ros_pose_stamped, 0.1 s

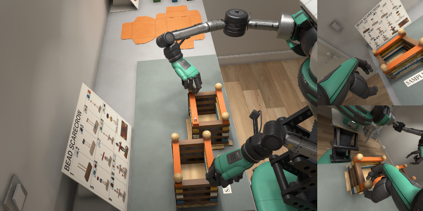R 546 -78 1011, -1 0 -100, -70 71 0, 27, tips 15 24 124, 24 66 125, 7 66 125, -10 40 66, -21 39 60. L 490 397 1050, 0 -1 -100, -100 1 0, 44, tips 15 -17 125, 24 -76 125, 6 -77 125, -10 -40 66, -22 -39 59. Base. Camera 624 978 1886, 4 -74 -67, -100 3 -10
right_pose: {position: {x: 0.5459, y: -0.0783, z: 1.0110}, orientation: {x: 0.380, y: -0.925, z: 0.000, w: 0.004}}
right_gripper: {position: 0.0267}
right_thumb: {thumb_x: 0.0149, thumb_y: 0.0243, thumb_z: 0.1242}
right_index: {index_x: 0.0243, index_y: 0.0656, index_z: 0.1255}
right_middle: {middle_x: 0.0066, middle_y: 0.0664, middle_z: 0.1251}
right_ring: {ring_x: -0.0095, ring_y: 0.0405, ring_z: 0.0662}
right_little: {little_x: -0.0210, little_y: 0.0387, little_z: 0.0597}
left_pose: {position: {x: 0.4905, y: 0.3971, z: 1.0498}, orientation: {x: 0.705, y: -0.709, z: 0.004, w: 0.005}}
left_gripper: {position: 0.0441}
left_thumb: {thumb_x: 0.0151, thumb_y: -0.0171, thumb_z: 0.1245}
left_index: {index_x: 0.0239, index_y: -0.0759, index_z: 0.1254}
left_middle: {middle_x: 0.0063, middle_y: -0.0766, middle_z: 0.1254}
left_ring: {ring_x: -0.0099, ring_y: -0.0404, ring_z: 0.0658}
left_little: {little_x: -0.0216, little_y: -0.0393, little_z: 0.0591}
base: {forward: 0.0000, left: 0.0000, turn_left: 0.000}

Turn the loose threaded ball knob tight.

right_pose: {position: {x: 0.5461, y: -0.0781, z: 1.0106}, orientation: {x: 0.327, y: -0.945, z: 0.000, w: 0.004}}
right_gripper: {position: 0.0260}
right_thumb: {thumb_x: 0.0150, thumb_y: 0.0234, thumb_z: 0.1242}
right_index: {index_x: 0.0234, index_y: 0.0666, index_z: 0.1255}
right_middle: {middle_x: 0.0066, middle_y: 0.0635, middle_z: 0.1250}
right_little: {little_x: -0.0209, little_y: 0.0387, little_z: 0.0598}
left_pose: {position: {x: 0.4906, y: 0.3973, z: 1.0496}, orientation: {x: 0.705, y: -0.709, z: 0.004, w: 0.005}}
left_thumb: {thumb_x: 0.0152, thumb_y: -0.0165, thumb_z: 0.1244}
left_index: {index_x: 0.0239, index_y: -0.0760, index_z: 0.1253}
left_middle: {middle_x: 0.0063, middle_y: -0.0767, middle_z: 0.1253}
left_ring: {ring_x: -0.0099, ring_y: -0.0402, ring_z: 0.0655}
left_little: {little_x: -0.0213, little_y: -0.0391, little_z: 0.0588}
